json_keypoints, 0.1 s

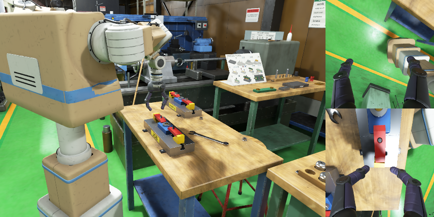R 463 -51 112, 0 0 -100, -83 56 0, 49, tips 0 -33 146, 0 33 146. L 325 400 240, 0 0 -100, 0 -100 0, 126, tips 0 75 146, 0 -74 147. Base. Camera -418 -716 520, 76 54 -35, 58 -81 1
{"right": {"points": [463.0, -50.4, 231.9, 491.2, -70.2, 111.9, 434.3, -31.3, 111.9], "thumb": [0.0, -32.8, 146.1], "index": [0.0, 32.7, 146.4]}, "left": {"points": [324.9, 400.1, 360.4, 324.7, 327.0, 240.4, 324.7, 473.1, 240.3], "thumb": [0.0, 74.6, 146.0], "index": [0.0, -74.0, 146.6]}, "base": [0.0, 0.0, 0.000]}

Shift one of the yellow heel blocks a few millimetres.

{"right": {"points": [462.8, -50.4, 226.5, 491.1, -70.3, 106.5, 433.9, -31.3, 106.5], "thumb": [0.0, -33.8, 146.1], "index": [0.0, 33.1, 146.4]}, "left": {"points": [324.8, 400.3, 360.3, 324.7, 327.2, 240.3, 324.7, 473.3, 240.3]}, "base": [-0.1, 0.0, 0.000]}
